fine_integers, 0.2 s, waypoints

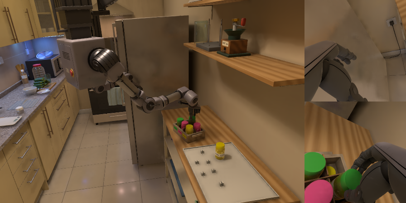R 626 -255 992, -1 0 -100, 85 52 -1, 41, tips 15 19 124, 23 74 125, 5 74 125, -12 42 57, -28 40 51. L 592 425 1005, 0 0 -100, -100 0 0, 96, tips 15 12 123, 26 -105 124, 5 -106 125, -16 -106 122, -40 -102 103. Base. Camera -394 -1203 1699, 54 75 -38, 80 -60 -6
62629,-25467,99180,-15324,-27313,46,4056,1461,1864,12427,2297,7444,12507,500,7395,12529,-1169,4214,5655,-2764,3969,5120,59232,42483,100515,-22215,22212,5,9600,1501,1198,12309,2592,-10543,12444,500,-10619,12530,-1612,-10634,12168,-3972,-10202,10318,0,0,0

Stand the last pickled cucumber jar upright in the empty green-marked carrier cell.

62697,-25546,97280,-15347,-27340,42,2599,1974,6040,10873,2101,5193,11906,500,5133,11702,-1146,4139,5703,-2741,3976,5113,59268,42467,100501,-22220,22211,0,9600,1500,1194,12310,2592,-10540,12445,500,-10616,12531,-1612,-10633,12168,-3972,-10201,10319,-4,0,0
